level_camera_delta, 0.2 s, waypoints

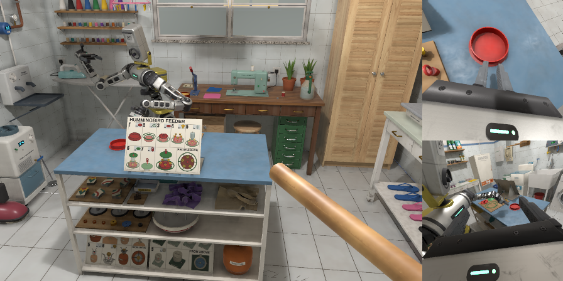R -882 434 2414, 72 7 -69, -69 -6 -72, 110. L -536 803 1910, -48 71 -52, -74 -1 67, 20. Base. Camera 880, 0 42 91, 100 0 0

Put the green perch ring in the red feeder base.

R500500500 L549487503500499500500 B500500500
